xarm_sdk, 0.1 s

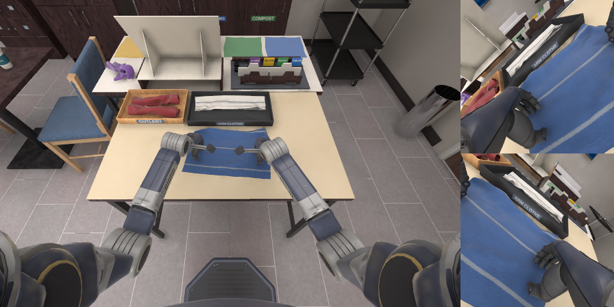R 547 -115 16, -1 1 -100, 100 -2 -1, 38, tips 14 20 124, 21 73 125, 4 73 125, -13 74 122, -27 76 109. L 568 133 16, -1 0 -100, -99 15 1, 38, tips 15 -21 124, 21 -73 125, 4 -73 125, -13 -74 121, -28 -76 110. Base. Head 0 56. Camera 105 0 707, 56 0 -83, 0 -100 0
right.set_servo_cartesian([546.7, -115.1, 15.8, -179.3, -0.4, 89.1])
right.set_gripper_position(335)
right.move_thumb(14.4, 20.3, 124.2)
right.move_index(21.0, 73.1, 125.0)
right.move_middle(3.6, 73.1, 125.2)
right.move_ring(-12.7, 74.3, 121.9)
right.move_little(-27.4, 75.7, 109.4)
left.set_servo_cartesian([568.3, 133.0, 15.8, 179.3, 0.0, -98.7])
left.set_gripper_position(332)
left.move_thumb(14.5, -20.7, 124.0)
left.move_index(21.2, -73.3, 125.4)
left.move_middle(3.9, -73.1, 125.0)
left.move_ring(-12.9, -73.9, 121.4)
left.move_little(-27.5, -75.7, 109.6)
base.move(0.0, 0.0, 0.0)
head.move(0.0, 56.1)

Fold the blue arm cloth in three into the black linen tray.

right.set_servo_cartesian([546.5, -115.1, 12.5, -179.3, -0.4, 89.1])
right.set_gripper_position(336)
right.move_thumb(14.6, 20.8, 124.3)
right.move_index(21.0, 73.2, 125.0)
right.move_middle(3.6, 73.3, 125.2)
right.move_ring(-12.7, 74.4, 121.9)
right.move_little(-27.4, 75.9, 109.4)
left.set_servo_cartesian([568.2, 133.6, 12.0, 179.3, 0.0, -98.7])
left.set_gripper_position(333)
left.move_thumb(14.7, -20.4, 124.1)
left.move_middle(4.0, -73.1, 124.9)
left.move_ring(-12.8, -74.0, 121.4)
left.move_little(-27.5, -75.1, 109.6)
base.move(-0.3, 0.0, 0.0)
